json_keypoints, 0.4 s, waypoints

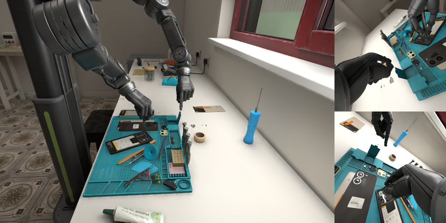R 278 -161 828, 0 6 -100, 95 -32 -2, 3, tips 12 31 104, 20 47 106, 5 48 105, -8 34 52, -18 34 47. L 434 -71 845, -6 0 -100, -13 99 1, 0, tips 28 -65 79, 24 -89 104, 5 -33 54, -8 -32 49, -18 -31 46. Base. Camera 324 -808 1180, 6 89 -45, 100 -6 2
{"right": {"points": [278.2, -168.0, 947.6, 266.9, -157.7, 828.1, 288.6, -165.1, 827.6], "thumb": [12.5, 31.5, 103.9], "index": [20.1, 46.5, 105.5], "middle": [5.5, 47.6, 105.2], "ring": [-7.9, 34.5, 51.7], "little": [-18.2, 33.5, 46.7]}, "left": {"points": [440.9, -71.0, 965.1, 433.0, -60.7, 845.4, 435.5, -80.5, 845.2], "thumb": [27.7, -65.2, 79.1], "index": [23.6, -89.1, 104.2], "middle": [4.6, -33.4, 53.7], "ring": [-7.9, -31.7, 49.4], "little": [-18.2, -31.3, 46.2]}, "base": [0.0, 0.0, 0.000]}

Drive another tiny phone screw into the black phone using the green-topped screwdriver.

{"right": {"points": [277.1, -170.2, 948.2, 267.3, -160.3, 828.6, 286.2, -166.7, 828.2], "thumb": [13.0, 35.6, 102.7], "index": [20.2, 44.8, 105.5], "middle": [5.4, 46.4, 104.9], "ring": [-8.0, 34.5, 51.6], "little": [-18.0, 33.6, 46.7]}, "left": {"points": [440.8, -71.0, 965.0, 432.7, -60.9, 845.3, 435.2, -80.7, 845.1], "thumb": [27.7, -65.3, 78.9], "index": [24.0, -92.3, 102.3], "middle": [4.6, -33.4, 53.6], "ring": [-7.9, -31.8, 49.3], "little": [-18.1, -31.3, 46.1]}, "base": [0.0, -0.1, 0.000]}
